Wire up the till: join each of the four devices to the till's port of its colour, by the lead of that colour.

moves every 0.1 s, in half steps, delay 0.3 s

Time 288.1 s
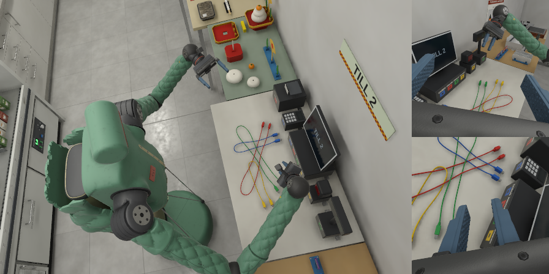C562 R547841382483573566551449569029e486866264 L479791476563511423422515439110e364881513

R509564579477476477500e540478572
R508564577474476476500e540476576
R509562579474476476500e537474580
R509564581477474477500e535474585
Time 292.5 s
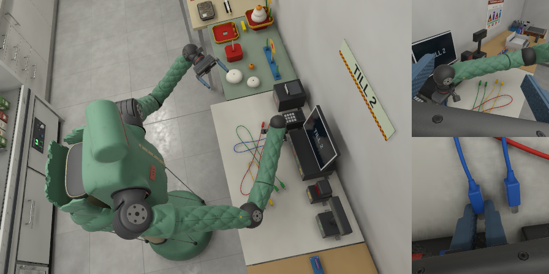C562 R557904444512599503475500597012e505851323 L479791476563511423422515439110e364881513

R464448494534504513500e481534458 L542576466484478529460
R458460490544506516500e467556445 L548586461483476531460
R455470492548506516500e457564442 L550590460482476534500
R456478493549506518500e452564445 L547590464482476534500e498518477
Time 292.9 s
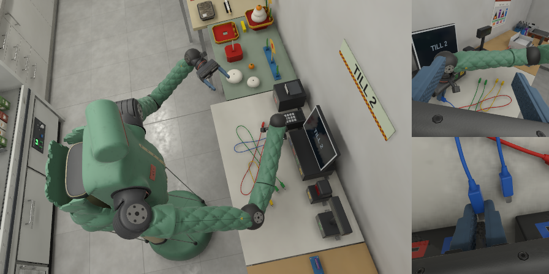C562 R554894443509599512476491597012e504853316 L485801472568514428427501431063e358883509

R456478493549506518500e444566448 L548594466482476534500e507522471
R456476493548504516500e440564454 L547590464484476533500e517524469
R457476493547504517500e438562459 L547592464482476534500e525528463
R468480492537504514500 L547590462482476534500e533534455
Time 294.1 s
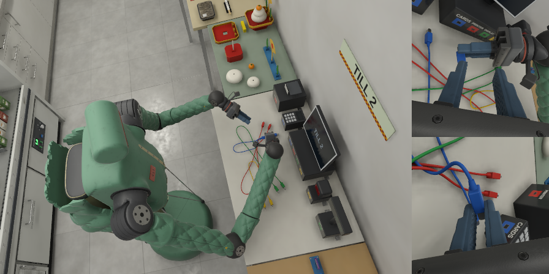C562 R537884441493569572493428569012e482878294 L515858450577546455491439421034e366899484

L517536484494490516500e528510468
L507518490497494508500e520504485
Le511502495
L497496499500500500500
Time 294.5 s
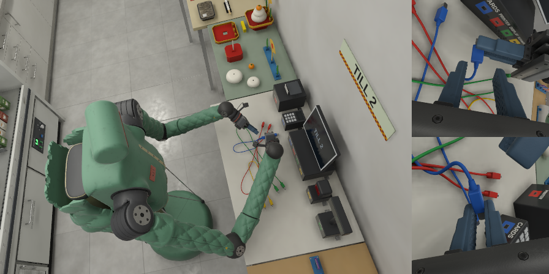C562 R537884441493569572493428569012e482878295 L524876443572558461517431430034e375905468

hold
hold
hold
hold
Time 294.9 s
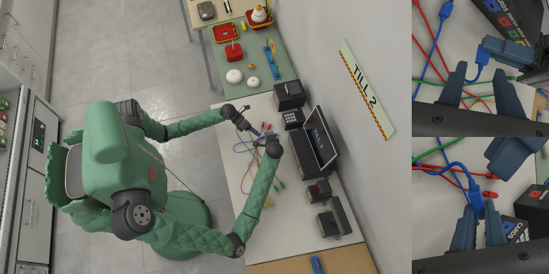C562 R537884441493570571493428569012e482878295 L525878442571559462520431431034e375906468

L497496497
L497494497
hold
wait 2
L514508487
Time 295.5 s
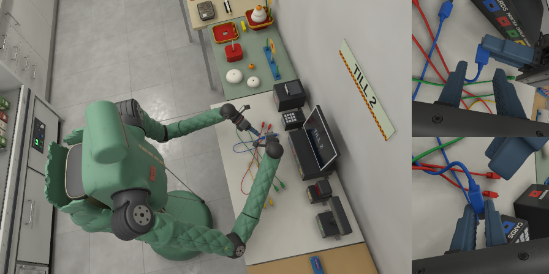C562 R537884441493570571493428569012e482878295 L525877442571559462520431430034e375905468

L529520481
L534524478
L529522481502500499500
L516512486
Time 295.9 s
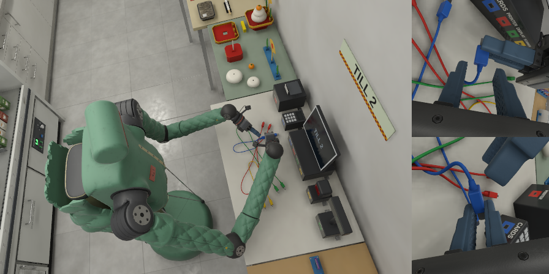C562 R537884441493570571493428569012e482878295 L528880441571559462520431430034e377906467

L506504493
hold
L499498498
L499498498500500500466
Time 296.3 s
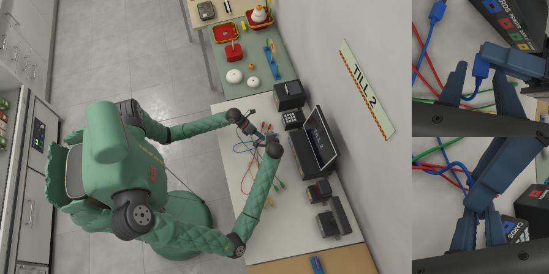C562 R537884441493570572493428569012e482878295 L532883438571559462520431430034e380906465

hold
hold
hold
hold
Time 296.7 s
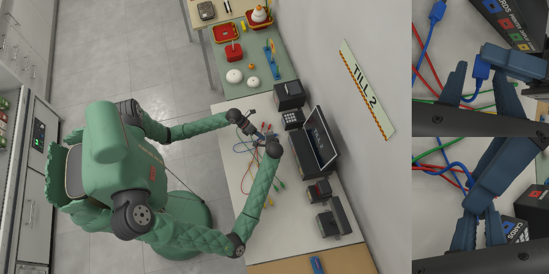C562 R537884441493570571493428569012e482878295 L532883438571559462519431430034e380906464

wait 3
R499496498500500500517
hold
hold
R497498497
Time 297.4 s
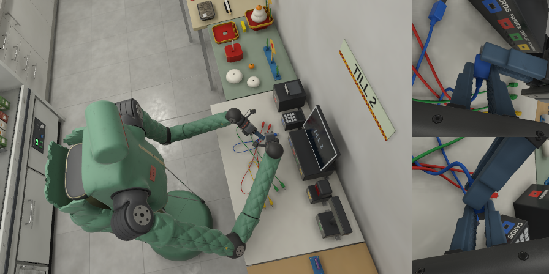C562 R537884441493570571493428569015e482878295 L532883438571559462520431430017e380906464

hold
hold
R500488489
R501472473 L497496499
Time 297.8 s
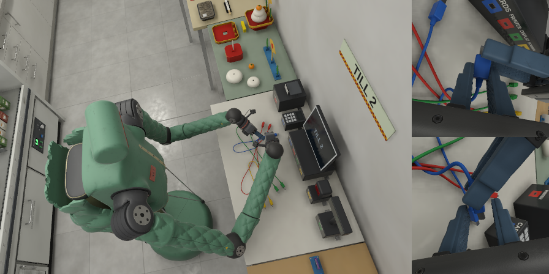C562 R537884441493570571493428569029e482878295 L532883438571559462520431430017e380906464

R511464449 L495482493506500499500
R524472426501500502500 L490460487516500502500
R532478409e498490442 L487438480528502503500
R532480405e496490441 L487420475539502505500
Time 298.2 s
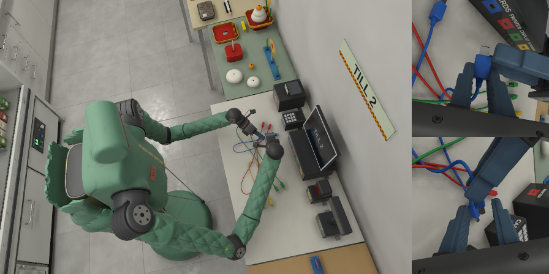C562 R537880437493570571493428569029e483877293 L532883438571559462520431430017e380906464

R530476404e498486435 L500432476548502505500
R524468406e500480435 L528470479552504503500
R519466413e498480442 L546510484545504504500
R513468426 L551532491532502503500e566454569
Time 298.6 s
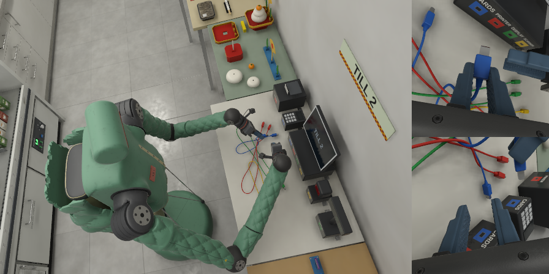C562 R544876419492569572494428569029e483874280 L530870434570568476520450416017e388904469

R508472438 L549542496523502503500e565422627
R506474449 L547546503521502502500e572396650
R505480461499500498500 L547550503518502501500e579386634
R502482471 L549554502518502501500e586382611
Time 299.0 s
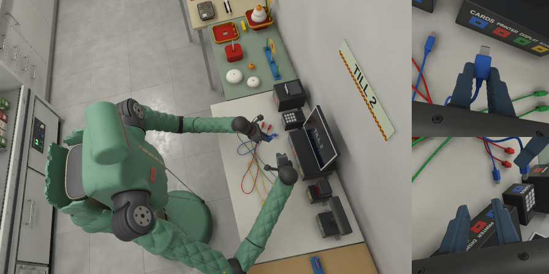C562 R548870401492569572493428569029e482871266 L540873431568574496519478404017e403897479

R502486479 L551556502517502504500e592384584
R501492488 L551560502517502504500e596390558
R498498496 L543554503512500501500e576418534
L528540505504500500500e547454512
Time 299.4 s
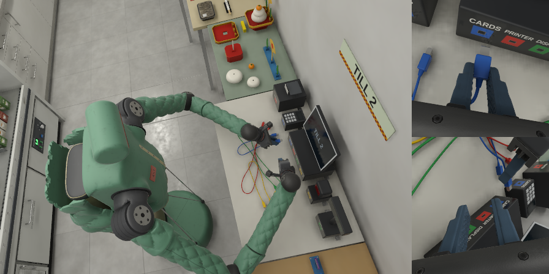C562 R549866393493570572493428569029e481868258 L552886431567574508518494402017e424869510

L514524502e524480500
hold
hold
hold
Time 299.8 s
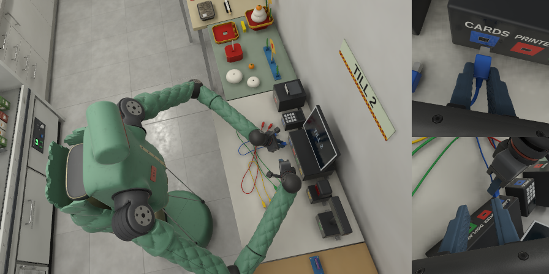C562 R549866393492569572493428569029e481868258 L560896432566574512518500402017e434857515

hold
hold
L500498500
L503498501
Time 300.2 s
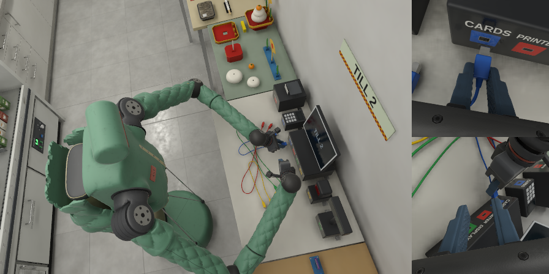C562 R549866393493570572493428569029e481868258 L560896432566574512518499402017e434856515

L506496504503502501500
L509496505
L508496503
L509498500
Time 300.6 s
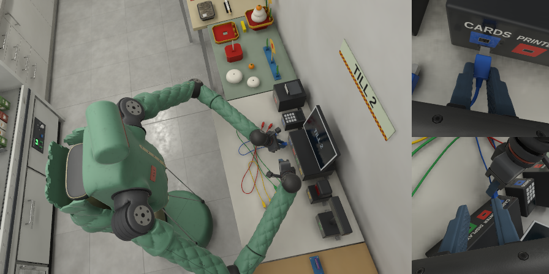C562 R549866393493570572493428569029e481868258 L561896433566574512518500402017e435856515

L509496500
L510496502
L512496501
L513496501
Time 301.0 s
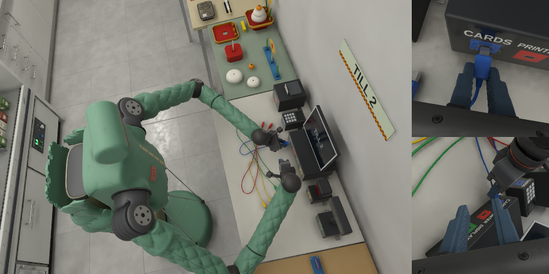C562 R549866393493570571493428569029e481868258 L563896433566574513518501402017e436856515

L516496502
L516496502
L519496503
L523498503
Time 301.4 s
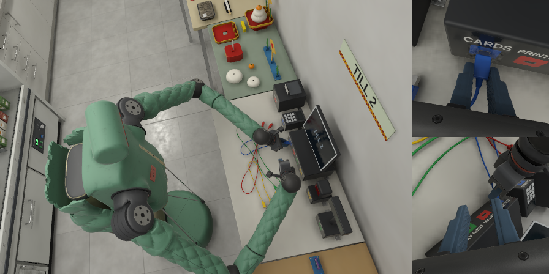C562 R549866393493570571493428569029e481868258 L564896434565575513518501402017e437856514

L526498504
L523498503
L528498505
L533498505
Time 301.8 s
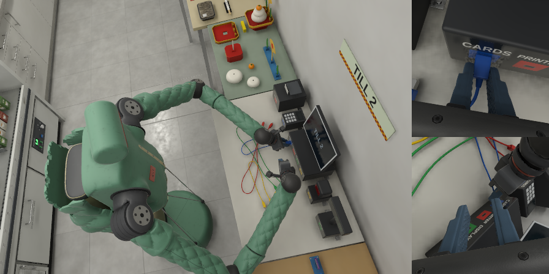C562 R549866393493570571493428569029e481868258 L565896434565575512518501402017e438856514

L502498499499500498500
hold
L501498497501500497500
hold
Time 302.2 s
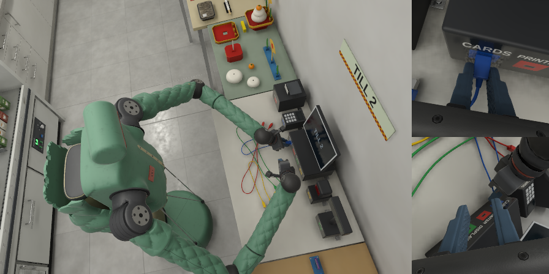C562 R549866393493570571493428569029e481868258 L565896434565575512518501402017e438856513

hold
hold
L503498497500500496500
hold
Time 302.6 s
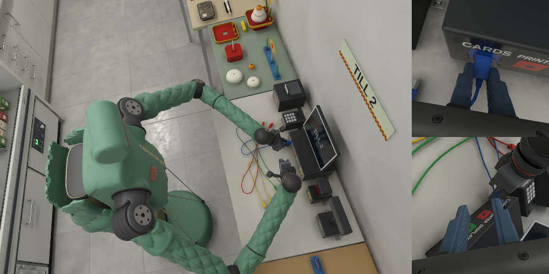C562 R549866393493570571493428569029e481868258 L565896434565575513518501402017e438856514

hold
hold
L497496499500500500500
hold
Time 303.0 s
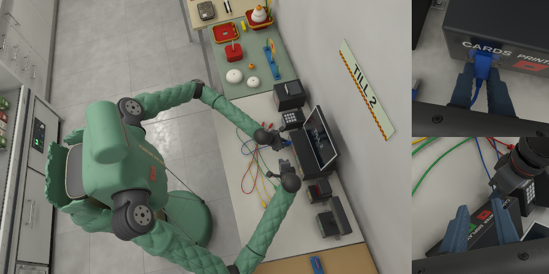C562 R549866393493570571493428569029e481868258 L565896434566574513518501402017e437856514

hold
hold
L497496499
hold
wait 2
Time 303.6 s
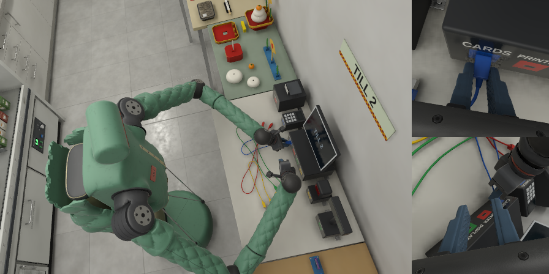C562 R549866393493570572493428569029e481868258 L565896434566574513518501402017e437856514

L497496499500500500516
L499496498499500498500
L502496499
L500498500
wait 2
L495492498
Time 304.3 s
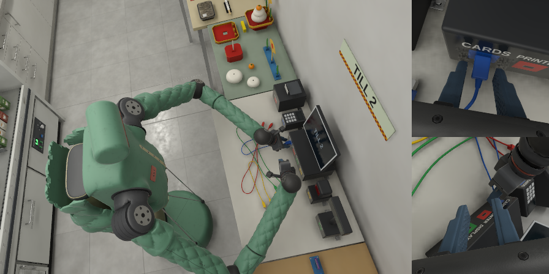C562 R549866393493570572493428569029e481868258 L566896434566574513518501402033e437856514

L483476496
L468458497497500499500
L449442503493500499500
L433436512486498498500
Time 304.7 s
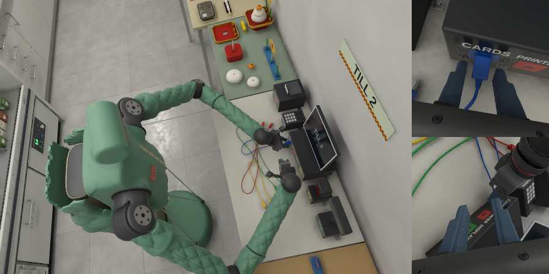C562 R549866393492570572493428569029e481868258 L565895434566574513518501402033e437856514

L426444530474496496500
L425458544465496496500e413476565
L424462551463496495500e402468570
L431464546464496494500e407468561
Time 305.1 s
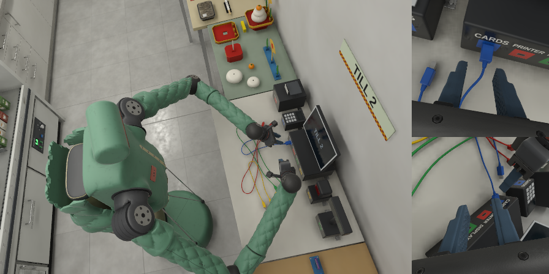C562 R549866393492569572493428569029e481868258 L554884436567574508519493402033e431854520

L448474531474498496500e433476541
L469482520484498498500e460482524
L486490508493498499500
hold
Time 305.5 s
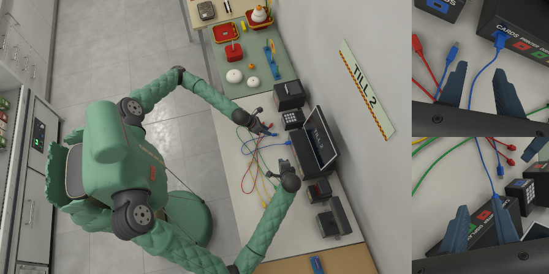C562 R549866393493570571493428569029e481868258 L539877446570571491521467408033e410847535

hold
hold
R497506519492500497500 L484488503496502500500
R500516544483502496500 L468480512491504500500
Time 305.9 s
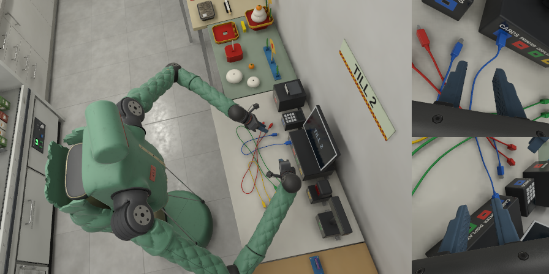C562 R549866393492570571493428569029e481868258 L536875448570570488522463410033e404844539

R501526572473504494500 L450468524484506498500
R502534589468504492500 L434460529479508498500
R503538595465504489500e556480613 L425454533478510499500
R503538595463504490500e551478622 L424454531478510499500
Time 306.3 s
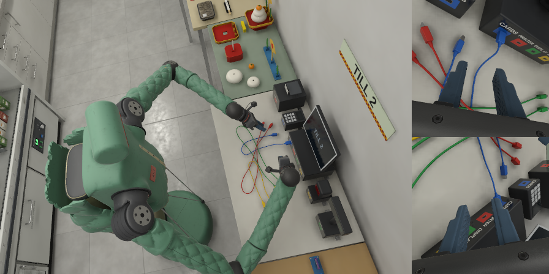C562 R550870402495577563492436577029e487866266 L530872451570569482519457412033e396839543

R502538593463504490500e549472627 L428452530478510499500
R504536592463504490500e545464633 L435458526480510500500
R504538592463504490500e539462638 L452468519485506500500
R504536594463504490500e531458644 L470478511491504500500
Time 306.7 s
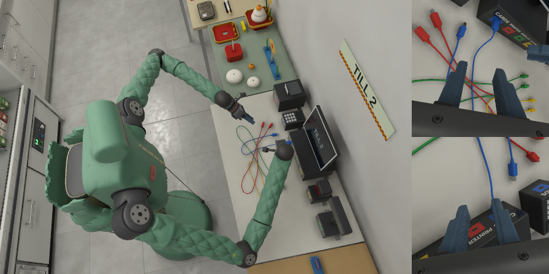C562 R551879422502591541491459591029e498861289 L515863458569564466513443419033e378820554

R504534592463504490500e523456647 L484488503496502500500
R505530585467504490500e513458643
R502522565474504492500
R500510539484502494500
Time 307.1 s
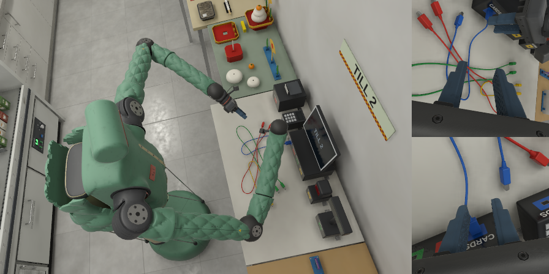C562 R552887442508599515492486599029e504852317 L508858461568561459511437423033e370808558

R498502516 L498496495
hold
R498496496500500500500
hold
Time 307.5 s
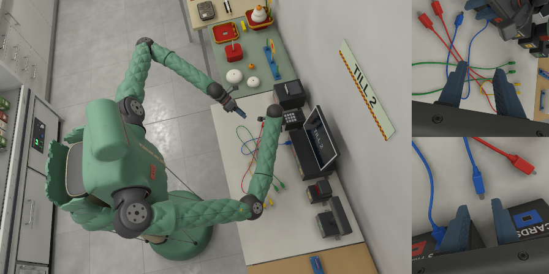C562 R553891453512599501493500600029e505848331 L508858462568561459511437423033e370808558

hold
hold
hold
hold
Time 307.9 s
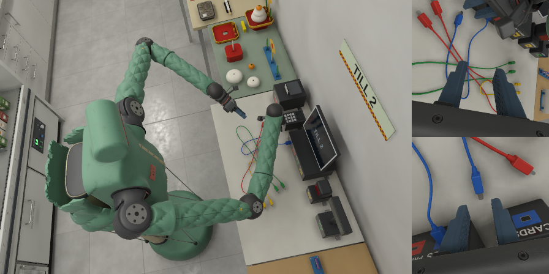C562 R553891453512599501493500600029e505847333 L508858461568561459511437423033e370808558

L498498495
R498496496
hold
hold
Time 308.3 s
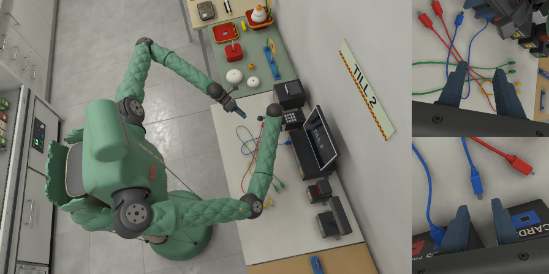C562 R553891453512599501493500600029e505847332 L508858462568561459511437423033e370808558

hold
R499512498500502500500
R501528497
R501538497
R501538497500502500500
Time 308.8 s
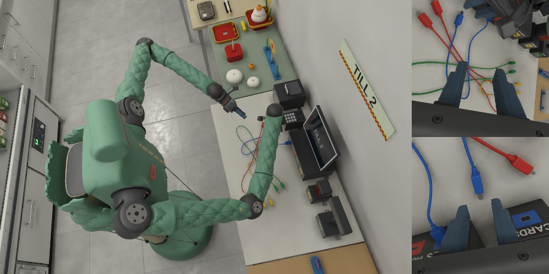C562 R553891453512599501493500600029e505847332 L508859461568561459511437423033e370808558

R499534498e484516518
R498526496
R498518496
R501506497502500499500
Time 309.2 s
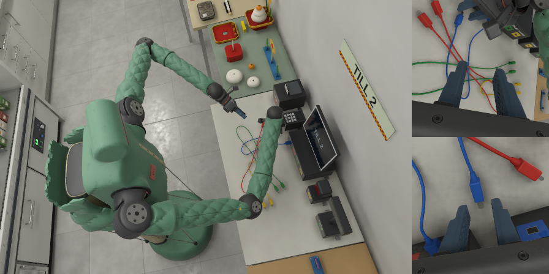C562 R554899453512599500495500600029e504849333 L508859461568561459511437423033e370808558

R499500498
hold
hold
R499496498500500500471
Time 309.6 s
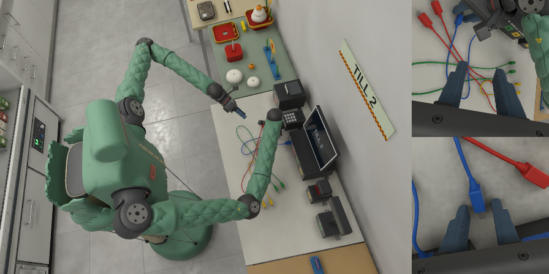C562 R554904453512599501495500600029e502852333 L508859461568561459511437423033e370808558

hold
hold
hold
hold
hold
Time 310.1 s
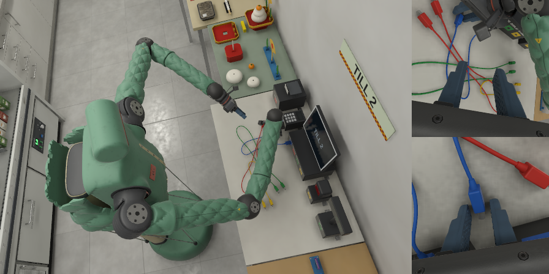C562 R554904453512599501495500600012e502852333 L508859461568561459511437423033e370808558

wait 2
R497470497
R492446497504500500500
R479438498523500503500
R463452495540500506500e482542444 L498498495
R456464493552498508500e467564429 L506510489
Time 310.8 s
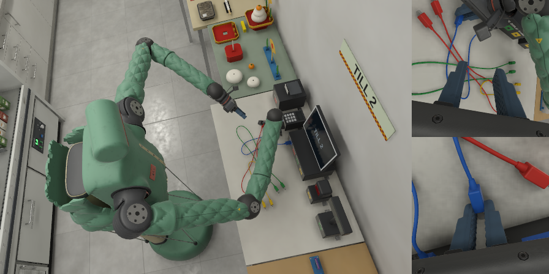C562 R554900453512599501495500600012e504850332 L508859461568561459511437423033e370808558

R454472494554498509500e455572428 L517526484
R454480494557500510500 L530546478
R455480496557500510500 L542560475e549572476
R455478496556500508500 L544564472e551574473
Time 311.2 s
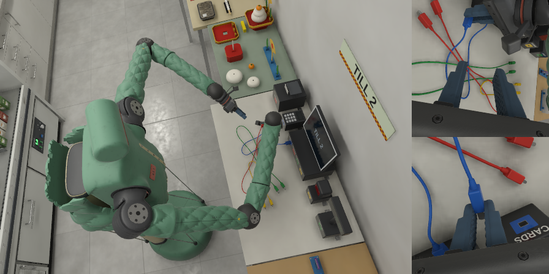C562 R547891452508595529495471596012e498861316 L509860460568561459511437423033e372812557

R456476495553500507500 L540558472500500500500e546570471
R464480494542500506500 L527542477e533554477
R475484493530500504500 L516524486500500500500e523534483
R486490498 L507508495
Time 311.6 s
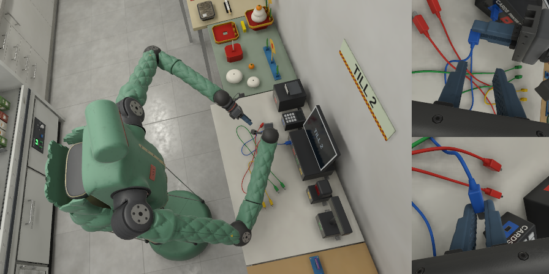C562 R538886452503577564498436577012e485876302 L518873455567561459511437423033e381827551

L501502497
L499498498
hold
hold
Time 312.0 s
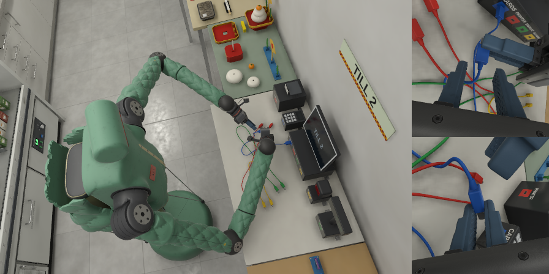C562 R533884451502564577500423564012e479881298 L521878453567561458511436424033e383831550

R497496497502500499500
hold
L497494497
hold
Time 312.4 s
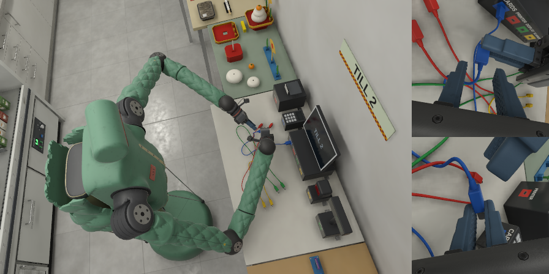C562 R533884451502564577499423564012e479881298 L522878453567561458511436424033e383831549

hold
hold
L512510488
L526520480500502500500
L530524478
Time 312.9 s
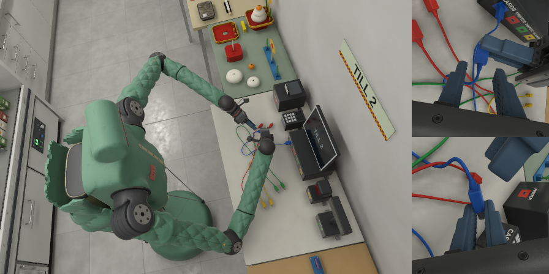C562 R533884451502564577499423564012e479881298 L521878453567561458511436424033e383831549

L525520482
L514516487502500499500
L505506491
hold
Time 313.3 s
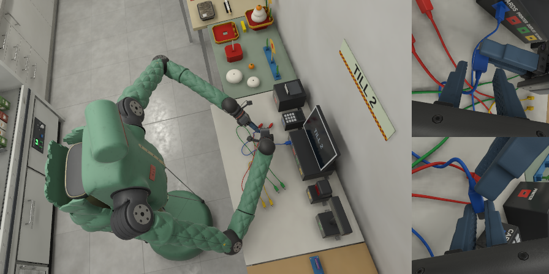C562 R533884451502564577499423564012e479881298 L526882450567561458510436424033e387836547

hold
L498496496500500500466
hold
L499498498
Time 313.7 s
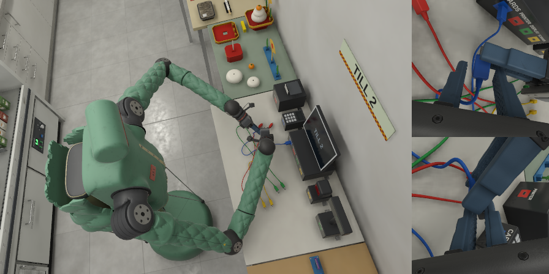C562 R533884451502564577499423564012e479881298 L528884449567561458510437423033e389839545

hold
hold
hold
R499496498500498500517
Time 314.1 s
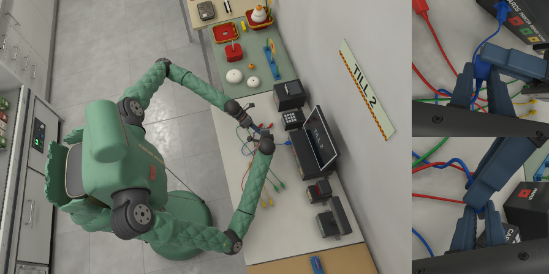C562 R533884451502564577499423564012e479881298 L528884449567561458510437423018e389839545

hold
R498498496
L497496497
hold
hold
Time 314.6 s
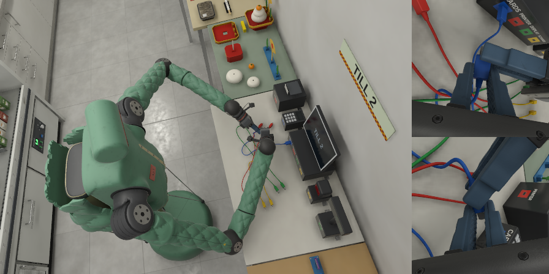C562 R533884451501564577499423564018e479881298 L528884449567561458510436423017e389839545

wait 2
R497488488
R498474470
R504468446498506505500 L505500502506498499500
R515476419492514517500e504494459 L519504513520498500500
